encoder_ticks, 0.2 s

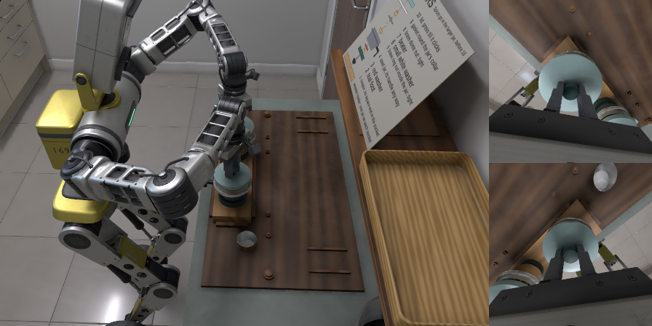R joints 113 32 -98 106 -70 89 -77, 396 -93 1006, 0 0 -100, -50 -87 0, 26. L joints 121 32 -104 106 -65 86 -74, 394 98 1018, 0 0 -100, 58 -81 0, 26. Torso joints 357. Base. Camera 453 -953 1880, -2 71 -70, 100 3 1
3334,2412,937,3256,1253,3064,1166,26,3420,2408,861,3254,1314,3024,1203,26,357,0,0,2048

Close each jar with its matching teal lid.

3324,2413,931,3263,1241,3054,1170,16,3410,2406,856,3257,1304,3014,1206,16,357,0,0,2048
